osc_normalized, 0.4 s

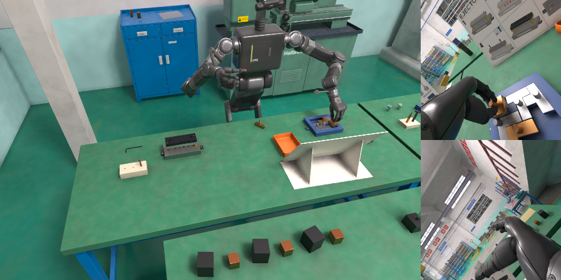R 522 -280 477, 56 82 13, 81 -57 11, 96, tips 15 -12 123, 21 106 124, 4 106 125, -13 107 122, -28 104 102. L 462 344 73, 7 8 -99, -99 -15 -8, 5, tips 15 -36 124, 23 -56 125, 6 -55 126, -9 -40 61, -21 -37 55. Base. Camera 1629 -641 1081, -75 14 -65, 21 98 -2

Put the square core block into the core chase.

[0.000, 0.000, 0.000, 0.000, 0.000, 0.000, -1.00, 0.000, 0.000, 0.000, 0.000, 0.000, 0.000, 0.000, 0.000, 0.000, 0.000, 0.000, 0.000, 0.000, 0.000, 0.000, 0.000, 0.003, -0.026, 0.000, 0.000, 0.000, 1.00, 0.000, 0.000, 0.000, 0.000, 0.000, 0.000, 0.000, 0.000, 0.000, 0.000, 0.000, 0.000, 0.000, 0.000, 0.000, 0.000, 0.000, 0.000]
